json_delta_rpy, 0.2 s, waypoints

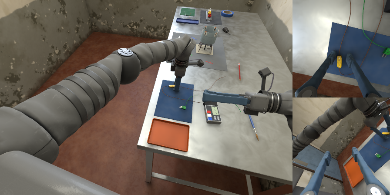R 498 -57 1016, -1 98 -21, 78 -12 -61, 70. L 710 73 820, 6 -1 -100, -98 -17 -5, 34. Camera 93 26 1423, 61 22 -76, 34 -94 0

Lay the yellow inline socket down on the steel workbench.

{"right": {"position": {"x": -0.1, "y": 0.1, "z": 0.1}, "rotation": {"roll": 0.1, "pitch": -0.3, "yaw": 0.7}}, "left": {"position": {"x": -6.7, "y": 3.9, "z": 51.0}, "rotation": {"roll": -0.2, "pitch": 0.3, "yaw": 0.1}, "grip": 0.57}}
